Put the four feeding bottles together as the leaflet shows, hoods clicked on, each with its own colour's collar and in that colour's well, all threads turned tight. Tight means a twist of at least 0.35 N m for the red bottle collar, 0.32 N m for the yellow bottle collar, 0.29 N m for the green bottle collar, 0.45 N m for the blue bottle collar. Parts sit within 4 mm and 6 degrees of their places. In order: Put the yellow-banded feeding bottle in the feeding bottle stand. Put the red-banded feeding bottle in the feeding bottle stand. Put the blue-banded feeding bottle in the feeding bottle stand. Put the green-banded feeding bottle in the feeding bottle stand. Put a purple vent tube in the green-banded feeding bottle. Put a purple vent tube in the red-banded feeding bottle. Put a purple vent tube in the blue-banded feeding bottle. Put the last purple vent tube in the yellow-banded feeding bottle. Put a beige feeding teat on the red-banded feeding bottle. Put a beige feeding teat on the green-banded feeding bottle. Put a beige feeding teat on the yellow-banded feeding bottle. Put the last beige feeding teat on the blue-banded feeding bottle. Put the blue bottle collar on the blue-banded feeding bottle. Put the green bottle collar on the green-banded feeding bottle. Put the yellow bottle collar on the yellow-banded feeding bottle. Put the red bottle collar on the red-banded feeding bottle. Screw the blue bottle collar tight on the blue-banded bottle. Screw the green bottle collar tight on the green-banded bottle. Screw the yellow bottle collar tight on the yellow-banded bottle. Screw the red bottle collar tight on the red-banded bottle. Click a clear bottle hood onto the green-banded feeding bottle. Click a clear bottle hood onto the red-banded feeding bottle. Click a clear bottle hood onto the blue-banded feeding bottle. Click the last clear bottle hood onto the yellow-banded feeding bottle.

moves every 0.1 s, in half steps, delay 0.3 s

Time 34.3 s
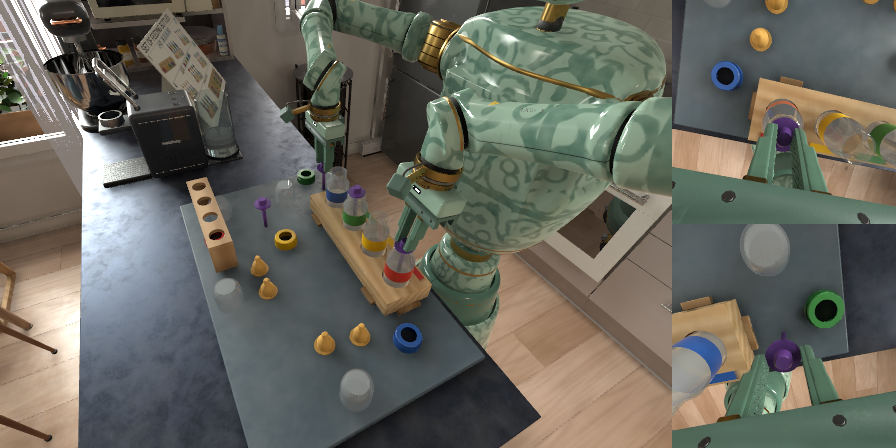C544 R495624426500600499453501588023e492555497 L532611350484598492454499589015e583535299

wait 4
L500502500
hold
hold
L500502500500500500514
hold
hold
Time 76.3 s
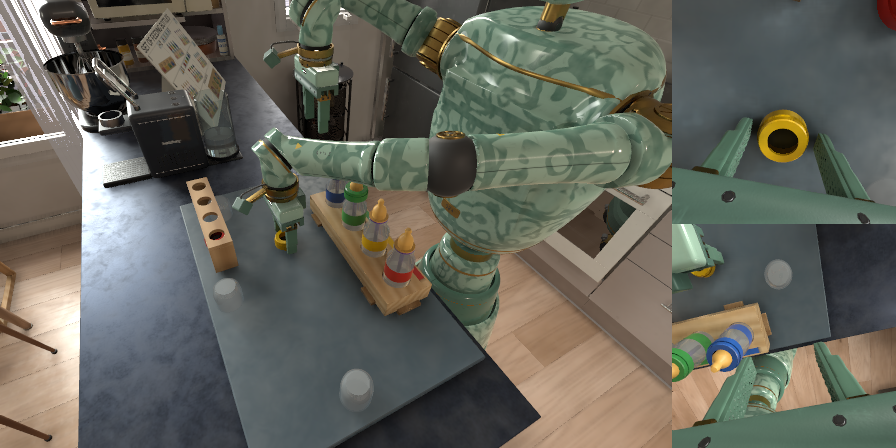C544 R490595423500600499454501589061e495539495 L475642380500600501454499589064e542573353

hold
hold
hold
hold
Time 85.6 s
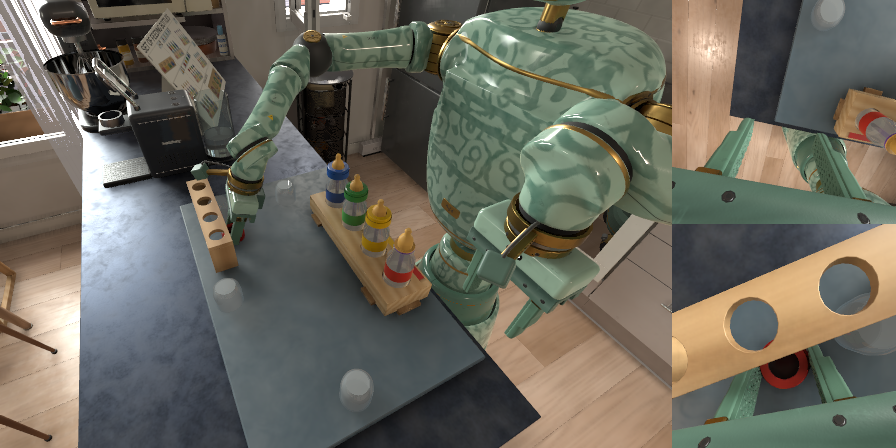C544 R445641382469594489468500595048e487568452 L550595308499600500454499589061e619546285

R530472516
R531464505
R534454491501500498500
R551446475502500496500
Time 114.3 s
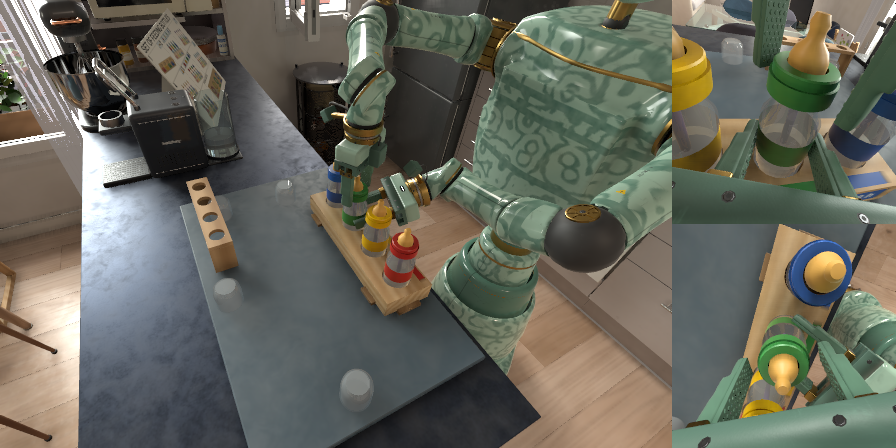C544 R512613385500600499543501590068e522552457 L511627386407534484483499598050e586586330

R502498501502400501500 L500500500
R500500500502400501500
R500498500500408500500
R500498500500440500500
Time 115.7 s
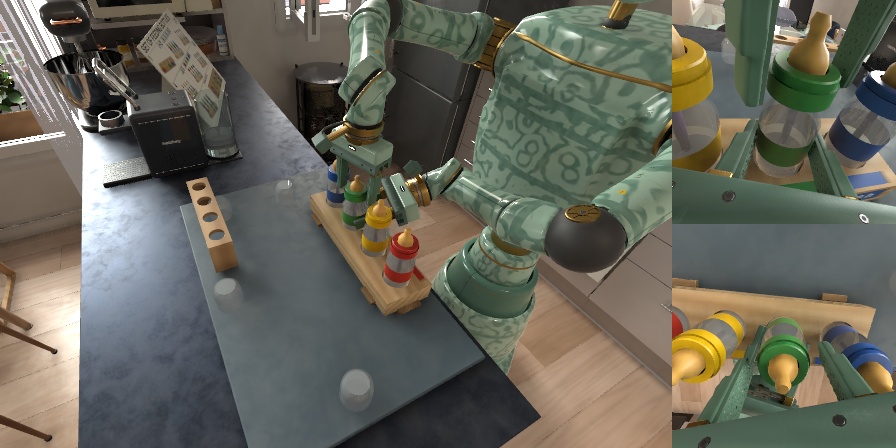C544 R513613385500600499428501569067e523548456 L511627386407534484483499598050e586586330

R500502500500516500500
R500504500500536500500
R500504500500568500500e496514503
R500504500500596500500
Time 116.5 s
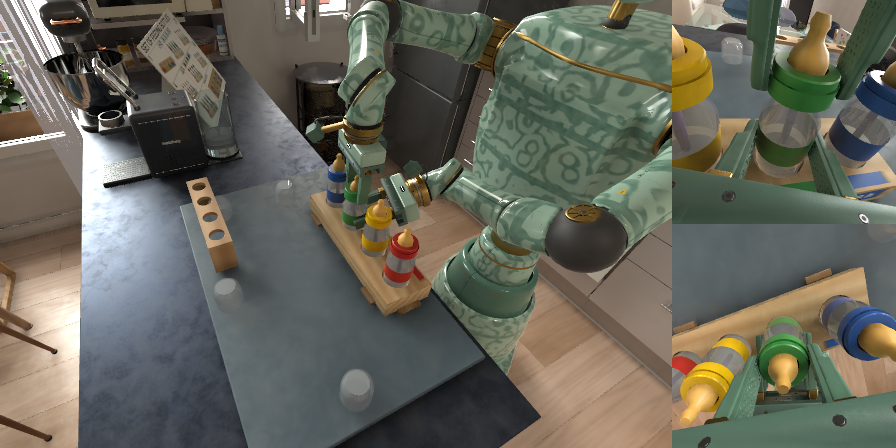C544 R513613385501600500474501597048e522550456 L511627386407534484483499598050e586586330

R502502501500616500500 L501498498500490500500
R500502500500618500500 L501498498502490501500
R502502501500616500500e495522504 L500498500502492501500
R501502503500616500500 L500498500502492501500
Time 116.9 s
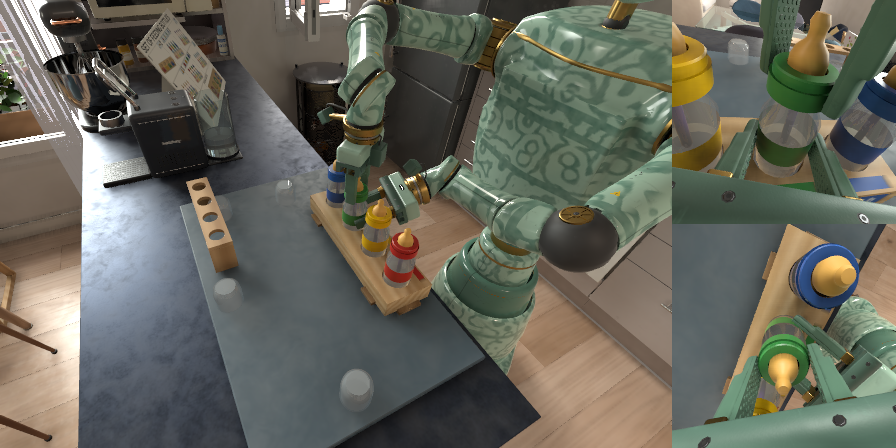C544 R513613385501600499554500584048e522552456 L511627386408534479477499597050e586588332

R502502501500616500500 L500498500500492500500
R502502501500618500500 L500498500500492500500
R504502502500616500500 L500498500501492498500e496504512
R504502502500616500500 L500498500501492498500e496502512
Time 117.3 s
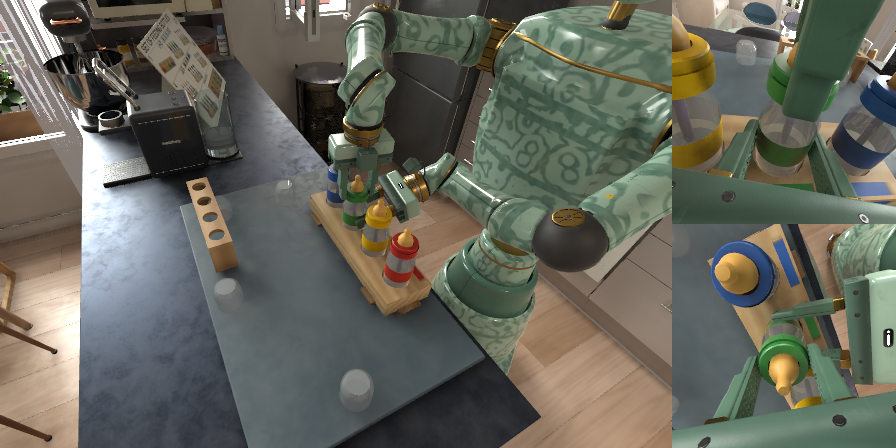C544 R512613385501600499598499517048e521555457 L511627386410534474471499596050e585591334

R502502501500616500500 L500498500500492500500e496504512
R502502501500616500500 L500498500500492500500
R504502502500616500500 L500498500500492500500
R504502502500616500500 L500498500500492500500
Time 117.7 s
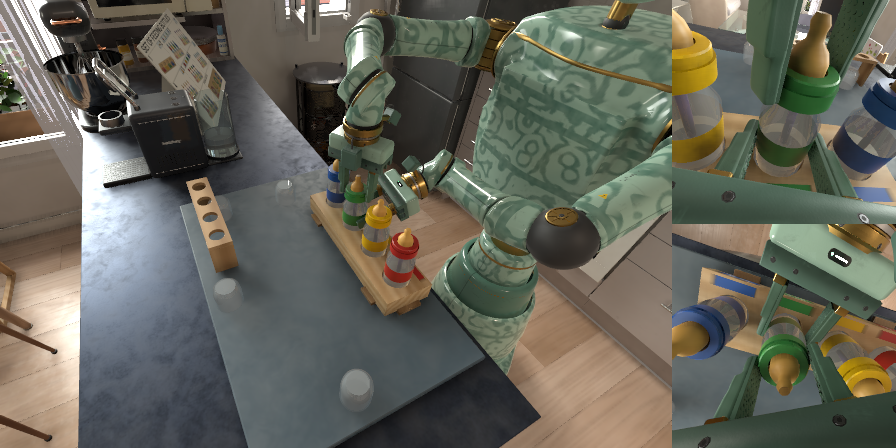C544 R512613385501600499579499439048e521558457 L511627385412534468466499594050e585592337

R504502500500616500500 L500498500500492500500
R503502499501616498500e500530496 L500498500500492500500
R504502500501616498500 L500500500501492498500
R504502500501616498500 L500498500500494500500
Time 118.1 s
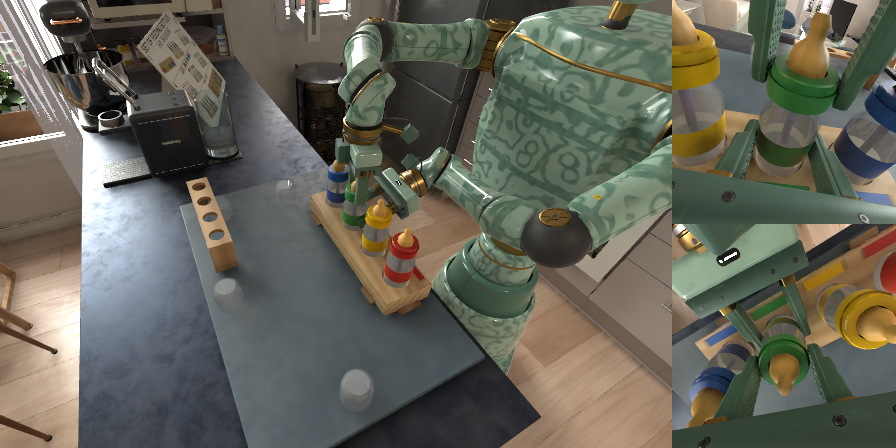C544 R512613385500600499509499400048e521562457 L511627385413534463460498592050e585595339

R504500500500616500500 L499498502500494500500
R504500500500616500500 L499498502500492500500
R504500500499616497500 L502498501498492499500
R504502500499616497500 L502500501498494499500
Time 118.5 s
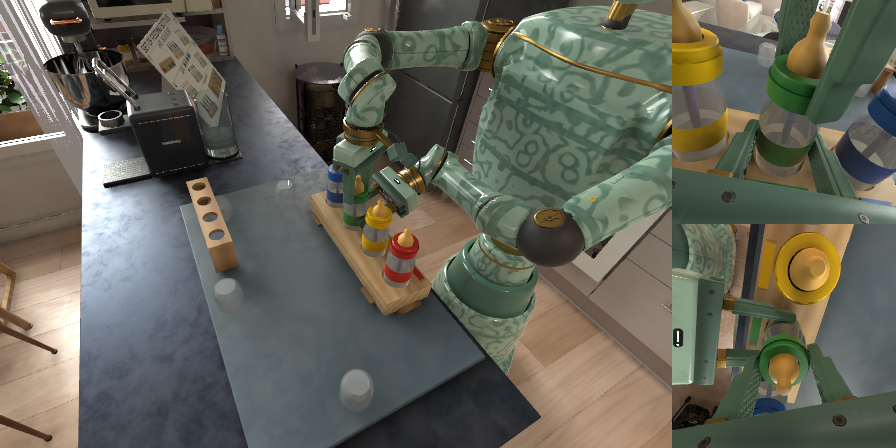C544 R512613385500600499433499426048e521567456 L511627385416535459455498590050e585597341

R503500499501616498500 L499498502500494500500
R504500500501616498500 L499500502500492500500
R505500498500616500500e506534492 L502498501500492500500
R505500498498608499500 L502500501500494500500
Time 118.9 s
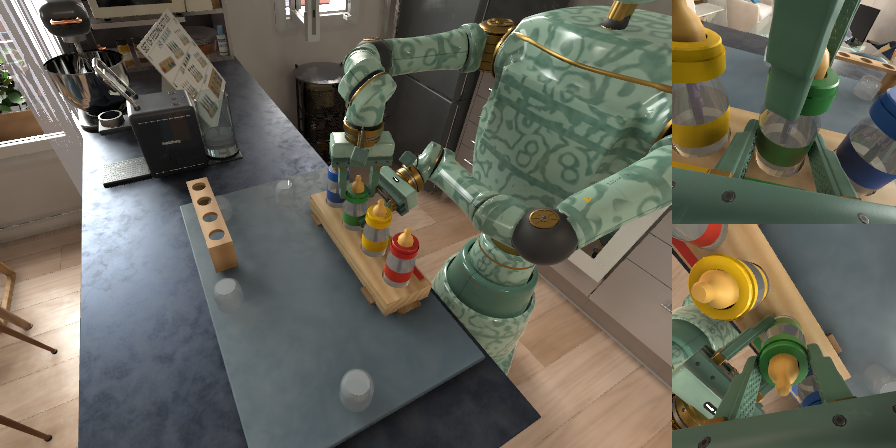C544 R512613386500600499400500500048e521571456 L511627385418535454450498587050e585599344

R503500499499570497500
R503500499499528497500
L499498502499500502500
hold
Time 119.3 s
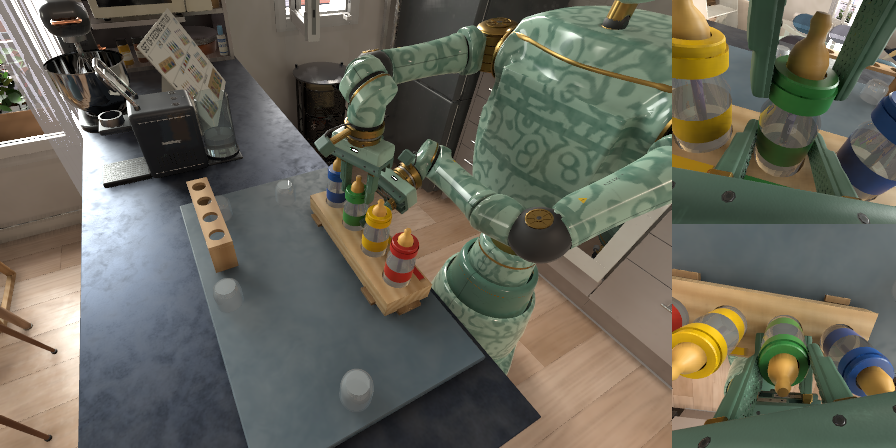C544 R512613385500600499429500570048e522577454 L511627385421535450446498584050e585601347

hold
R504500500499500497514 L501498503500500500500
hold
hold
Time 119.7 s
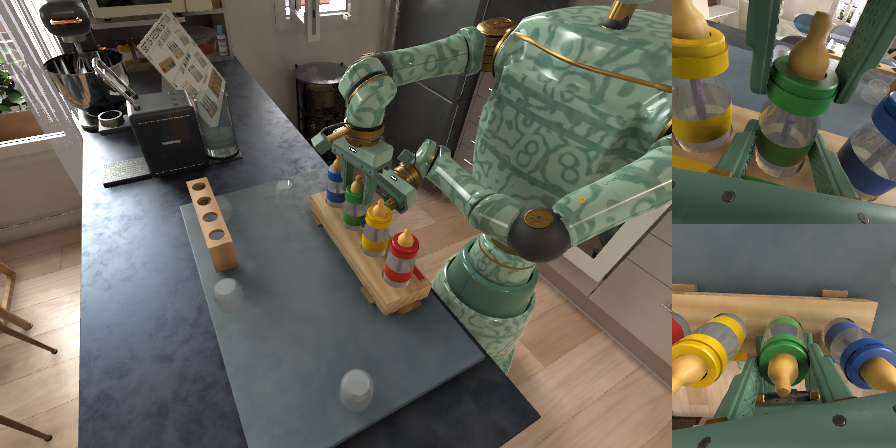C544 R512613386500600499433500574048e522578454 L511627385421535449446498584050e585601347

hold
R500498500500492500500
R500498500500456500500
R500498500499416502500
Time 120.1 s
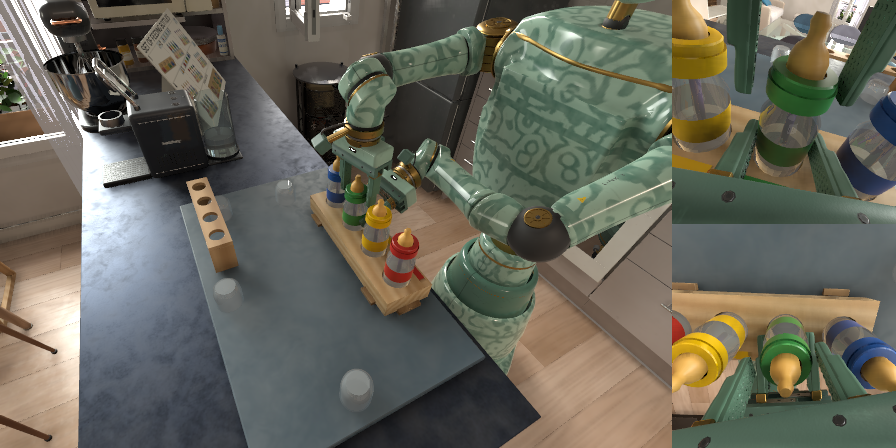C544 R512613385501600499433501574062e522579454 L511627385421535449446498584050e585601347

R500498500499394502500
R501500503500388500500
R499498502498390499500
R500498500498390499500
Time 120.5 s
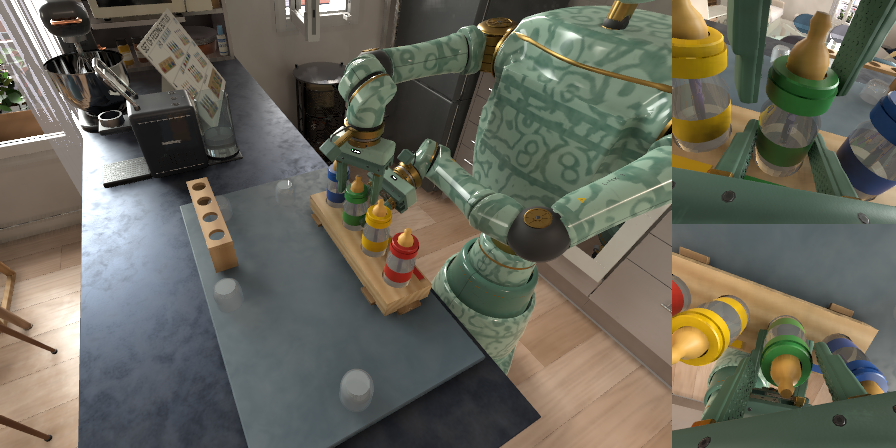C544 R512613385500600499409501542062e522577454 L511627385421535450446498584050e585601347

R502498501500390500500
R502498501500390500500
R500498500500390500500
R499498502498390499500
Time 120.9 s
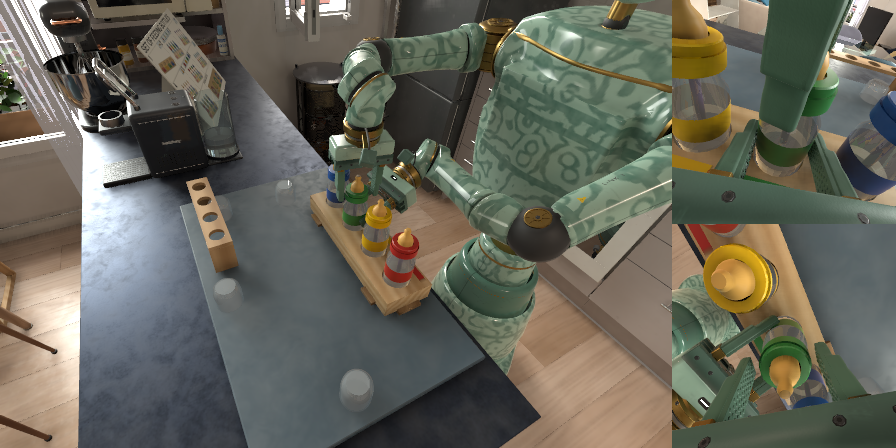C544 R512613385501600499407500463062e521571456 L511627385421535450446498584050e585601347

R499498502498390499500
R500498500499390502500
R500498500499390502500
R502498501500388500500
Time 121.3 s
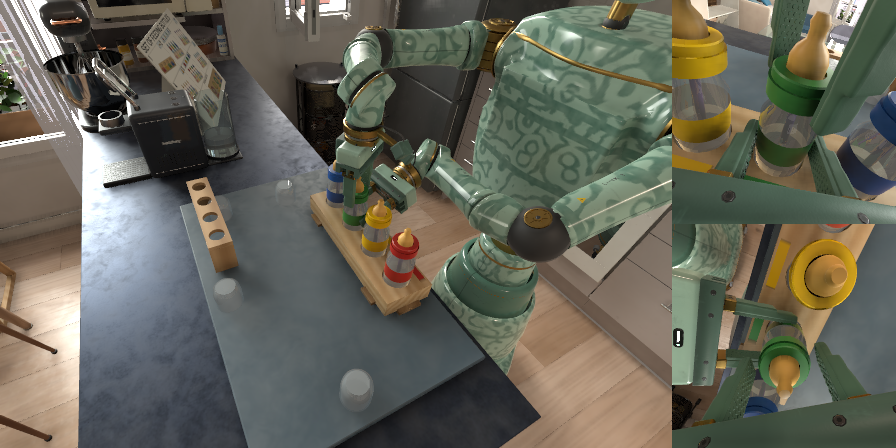C544 R512613385501600499461500408062e521566456 L511627385421535450446498584050e585601347

R502500501500388500500
R500498500498390499500
R500498500498388499500
R499498502500390500500
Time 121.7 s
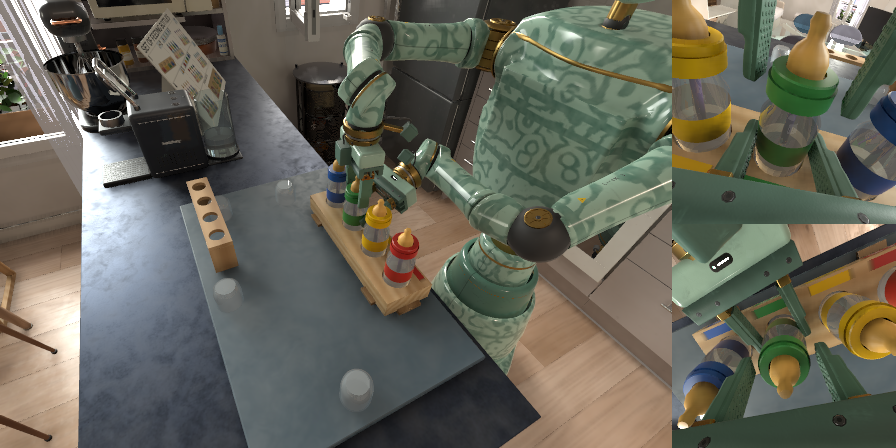C544 R512613385501600500539499408062e521561457 L511627385421535450446498584050e585601347

R502500501500390500500
R500498500500388500500
R502498501498388499500e501490503
R500498500498390499500
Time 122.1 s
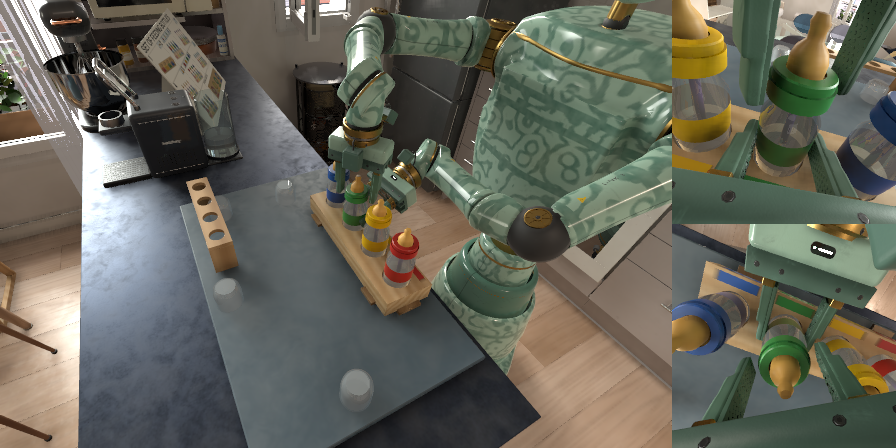C544 R512613385501600500593499464062e521558457 L511627385421535450446498584050e585601347

R500498500500390500500
R500498500499390502500
R502498501499388502500
R501498503500390500500
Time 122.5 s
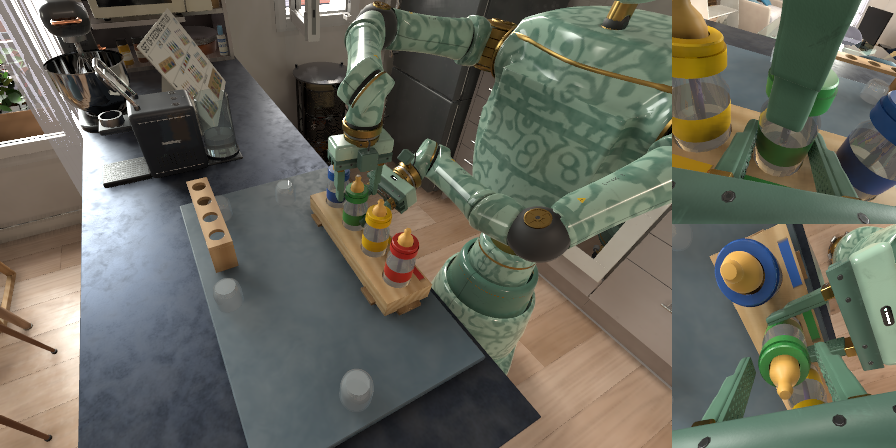C544 R512613385501600499591499542062e521555457 L511627385421535450446498584050e585601347

R502498501500390500500
R500500500500390500500
R500498500500388500500
R500498500500388500500
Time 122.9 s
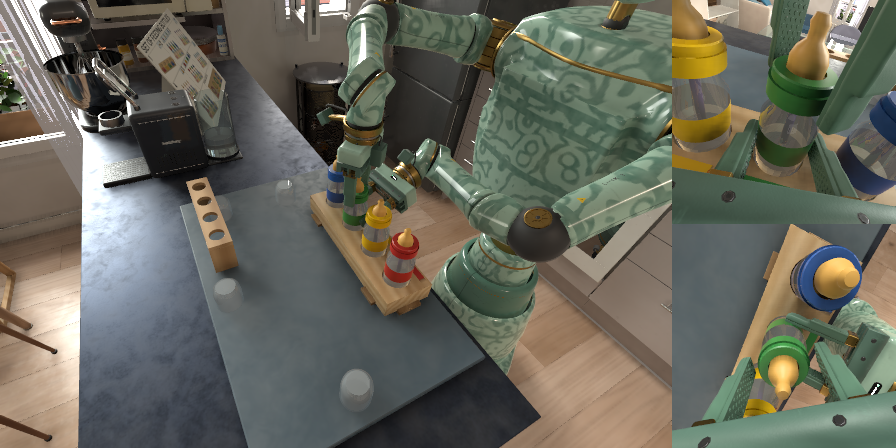C544 R512613386501600499534501594062e522552457 L511627385421535450446498584050e585601347

R502498501500390500500
R502500501500398500500
R502500501500434500500
R501498498500474500500
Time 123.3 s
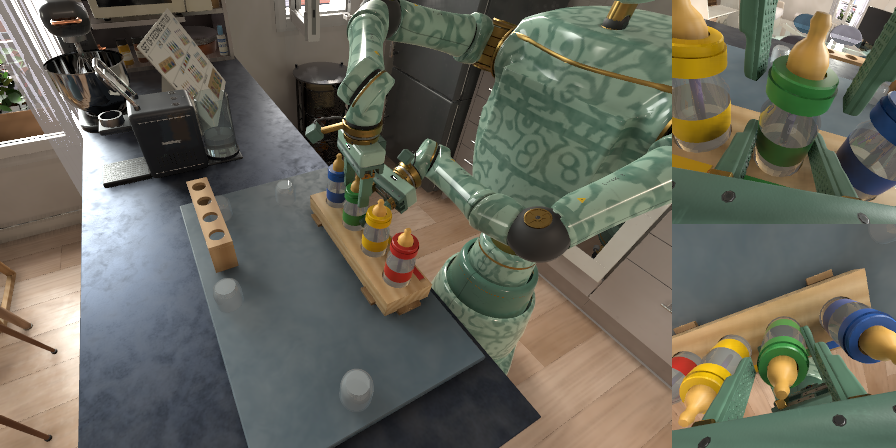C544 R512613385501600499455502590062e522550457 L511627385421535450446498584050e585601347

hold
hold
R502500501502500501506
R504502502502500501474
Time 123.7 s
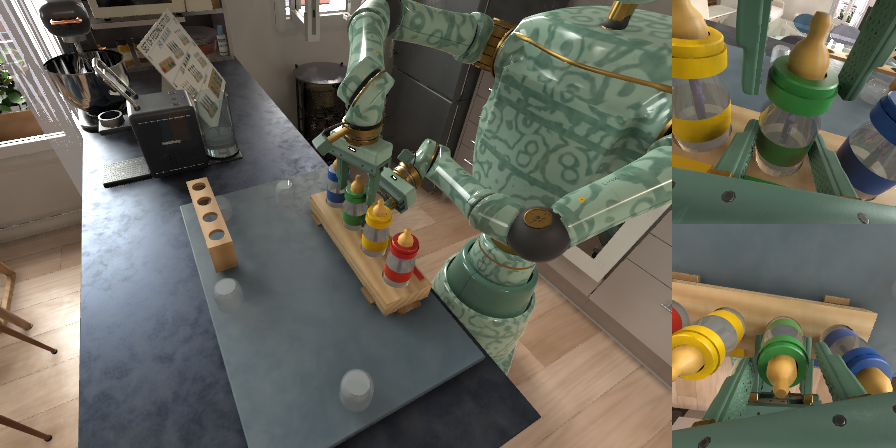C544 R512613385501600499424502565062e523548456 L511627385421535450446498584050e585601347

hold
hold
hold
R502500501499502502500
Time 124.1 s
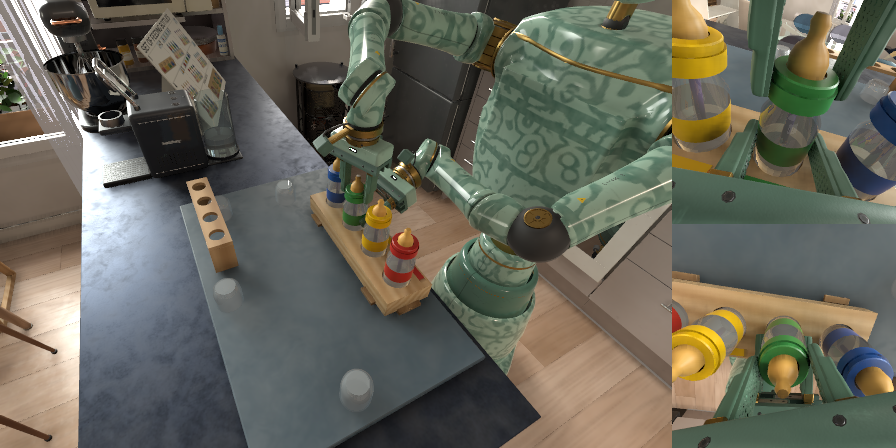C544 R513613385501600500424501565048e523548456 L511627385421535450446498584050e585601347

R502502501499516502500
R502504501500534500500
R500504500500566500500e496516503
R500504500500596500500
R502504501500610500500 L500498500
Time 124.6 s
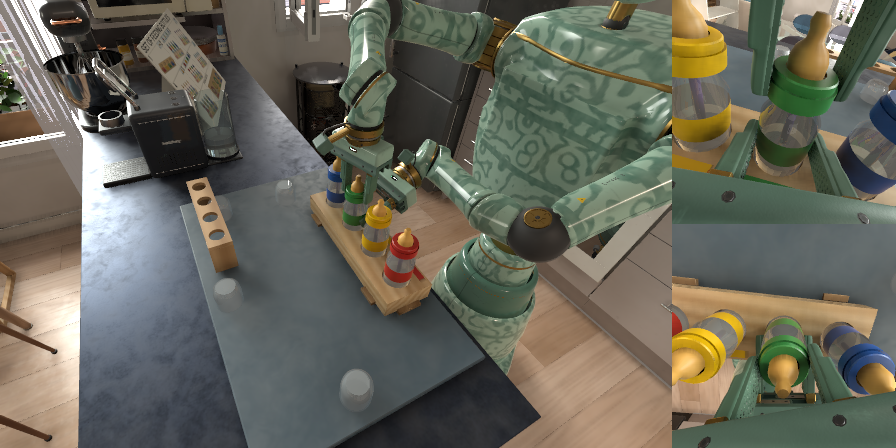C544 R513614385500600499429501571047e523548456 L511627385421535450446498584050e585601347

R502504501500612500500
R502502501500614500500
R502502501500614500500
R502502501499612502500
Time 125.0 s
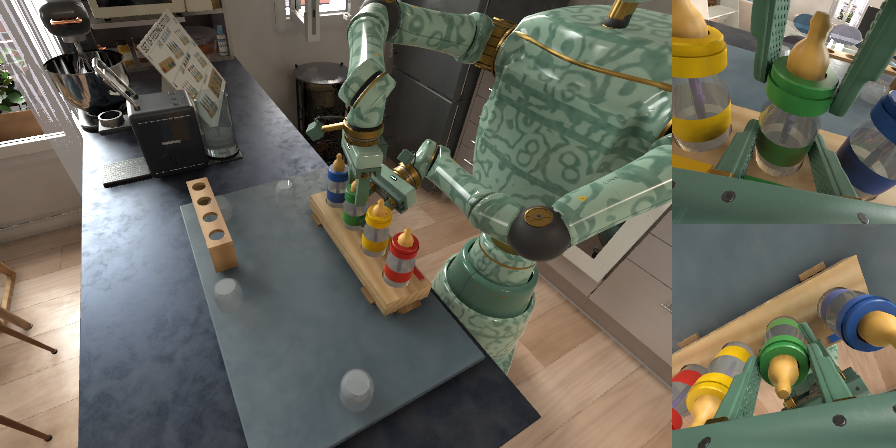C544 R513614385500600499488501599047e522551456 L511628385421535449446498584050e585601347

R503502499499612502500
R503502499497612501500
R503502499498614499500
R502502501498614499500
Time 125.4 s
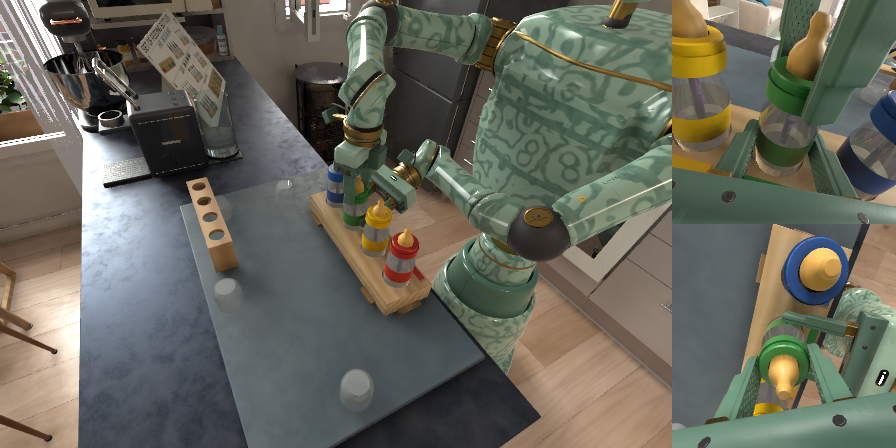C544 R513614385500600500563500577047e522553456 L511628385421535449446498584050e585601347

R503502499500614500500e496524503
R503502499499612502500
R503502499499612502500
R503502499497614501500
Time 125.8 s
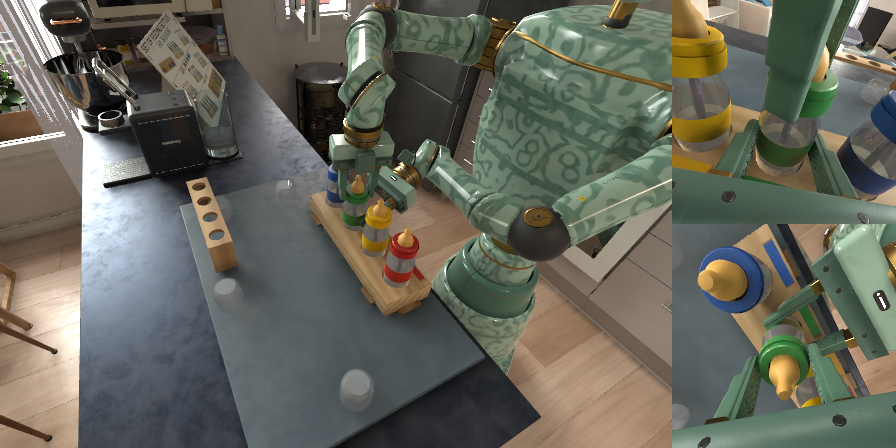C544 R513614385501600500600499508047e521555457 L511628385421535449446499584050e585601347

R503502499497614501500
R503502499500614500500
R503502499500612500500
R503502499500612500500
